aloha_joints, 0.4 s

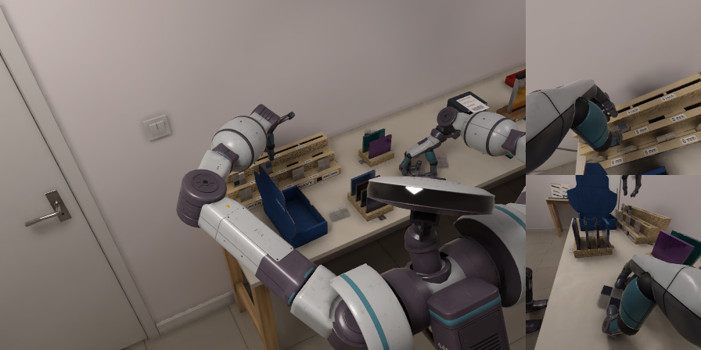R joints 97 66 -80 73 130 -76 -53, 679 -453 2, -39 23 -89, 52 86 0, 25, tips 24 26 134, 25 88 135, 9 55 87. L joints 137 27 -113 81 80 -58 69, 914 65 192, -6 -11 -99, -99 -12 7, 33, tips 21 -30 153, 30 -84 154, 6 -84 154. Torso joints 419. Base. Camera -408 534 1361, 70 -23 -67, -41 -91 -11
[2.384, 0.480, -1.964, 1.422, 1.391, -1.017, 1.197, 0.28, 0.021, -0.030, 0.153, 0.030, -0.084, 0.154, 0.006, -0.084, 0.154, 1.685, 1.148, -1.398, 1.280, 2.270, -1.326, -0.930, 0.21, 0.024, 0.026, 0.134, 0.025, 0.088, 0.135, 0.009, 0.055, 0.087, 0.419, 0.000, 0.000, 0.000]

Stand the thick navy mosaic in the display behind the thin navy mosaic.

[2.429, 0.498, -1.886, 1.481, 1.545, -1.139, 1.430, 0.27, 0.021, -0.031, 0.153, 0.030, -0.084, 0.154, 0.006, -0.084, 0.154, 1.692, 1.162, -1.393, 1.300, 2.270, -1.320, -0.904, 0.09, 0.024, 0.032, 0.132, 0.026, 0.081, 0.133, 0.009, 0.055, 0.082, 0.420, 0.000, 0.000, 0.000]
